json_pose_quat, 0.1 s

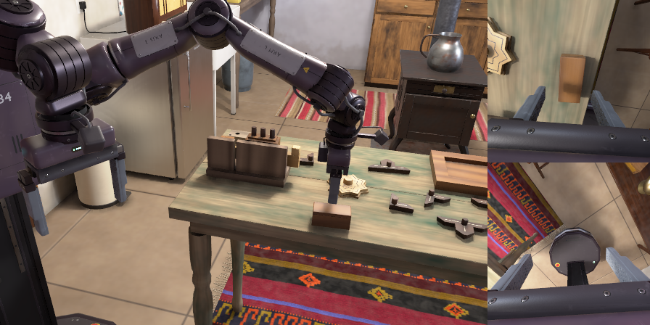R 444 27 283, 0 0 -100, 0 -100 0, 110. L 496 597 93, -1 0 -100, 57 -82 -1, 68. Base. Camera 989 -182 660, -62 61 -49, 69 72 1
{"right": {"position": [0.444, 0.027, 0.283], "rotation": [0.001, 1.000, 0.000, -0.001], "gripper": 0.110}, "left": {"position": [0.496, 0.597, 0.093], "rotation": [0.001, -0.955, -0.298, 0.006], "gripper": 0.068}, "base": [0.000, 0.000, 0.000]}

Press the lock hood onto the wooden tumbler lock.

{"right": {"position": [0.443, 0.028, 0.284], "rotation": [0.002, 1.000, 0.000, 0.000]}, "left": {"position": [0.501, 0.597, 0.084], "rotation": [-0.001, -0.955, -0.298, -0.001]}}
